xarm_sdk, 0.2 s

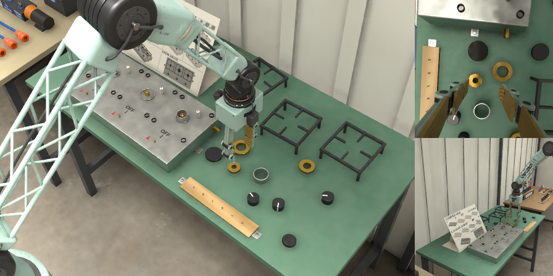R 807 -120 90, 0 1 -100, 100 -4 0, 74. Camera 22 -810 1435, 43 46 -78, 67 -74 -6
arm.set_servo_cartesian([807.3, -120.2, 90.2, -179.9, -0.8, 87.9])
arm.set_gripper_position(358)

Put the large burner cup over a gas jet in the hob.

arm.set_servo_cartesian([808.7, -172.9, 78.5, -180.1, 0.0, 87.8])
